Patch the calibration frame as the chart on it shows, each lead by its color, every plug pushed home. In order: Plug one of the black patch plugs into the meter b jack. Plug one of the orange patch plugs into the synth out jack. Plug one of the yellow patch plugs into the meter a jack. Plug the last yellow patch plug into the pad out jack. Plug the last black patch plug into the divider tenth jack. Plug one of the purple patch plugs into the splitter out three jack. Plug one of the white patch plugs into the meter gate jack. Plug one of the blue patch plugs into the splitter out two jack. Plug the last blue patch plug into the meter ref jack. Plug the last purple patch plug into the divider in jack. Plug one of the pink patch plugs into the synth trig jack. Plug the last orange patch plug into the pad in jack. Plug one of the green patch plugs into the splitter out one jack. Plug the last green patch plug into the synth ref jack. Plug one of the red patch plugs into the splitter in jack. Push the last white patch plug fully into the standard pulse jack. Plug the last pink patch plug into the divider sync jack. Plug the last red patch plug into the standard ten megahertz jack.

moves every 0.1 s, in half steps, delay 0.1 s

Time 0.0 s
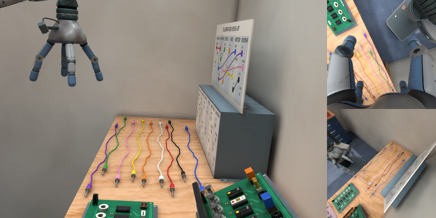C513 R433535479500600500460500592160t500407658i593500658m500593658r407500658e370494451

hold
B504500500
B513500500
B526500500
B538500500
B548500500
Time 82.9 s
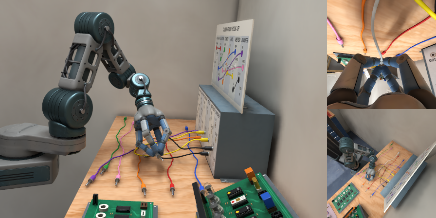C513 R502590486533567433584447489009t500482656i519500657m500510653r489500653e446500504

R517476534500454500500t500508496
R519478535500452500500t500507497i487500494m500497498r503500498e471494451
R521478534500452500500e473498444
R522478530500452500500t500509496i484500492m500494497r506500497
R527480535500452500500t500511495i481500490m500491495r509500495
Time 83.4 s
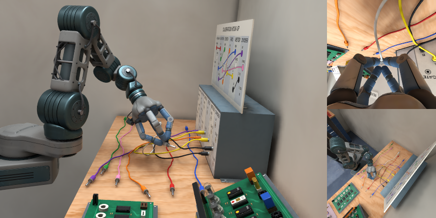C513 R507584495558567454581447526009t500482656i519500657m500510653r489500653e437496493

R531482537500452500500t500510495i483500491m500493496r507500496
R534480533502452501500t500510495i481500490m500492495r508500495
R538480535502452501500t500512494i478500488m500489494r511500494
R543482536500452500500t500514493i475500486m500487492r513500492
R551486539500454500500t500516491i473500484m500484490r515500490
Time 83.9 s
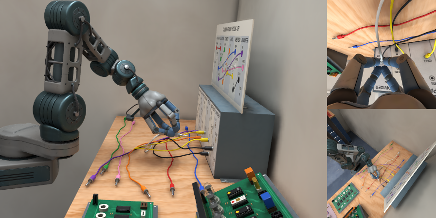C513 R516579506572567483563447558007t500483656i519500657m500509652r490500652e432494480

R560488537500464500500t500517491i472500483m500483489r516500489
R565492533502474501500t500516491m500484489
R560498523502486501500
R548504513
R527504506
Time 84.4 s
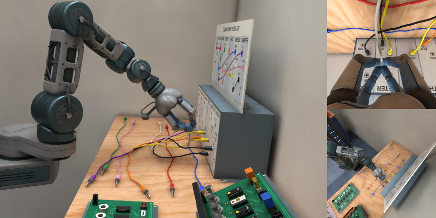C513 R531577514574567501547448571006t500484656i519500657m500509652r490500652e435495479

Rt500513493i475500485m500487492r513500492
R501500498t500508496i484500491m500495497r505500497
Rt500505497i487500493m500499499r501500499
Ri487500494r502500499
R502502499
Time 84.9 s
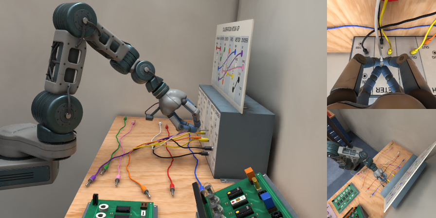C513 R534577515574567501547447571008t500482656i519500657m500510653r489500653e438495480

R507504498501500504500
R513504500500500506500
R516500501e511508499
R516500501
R515500498
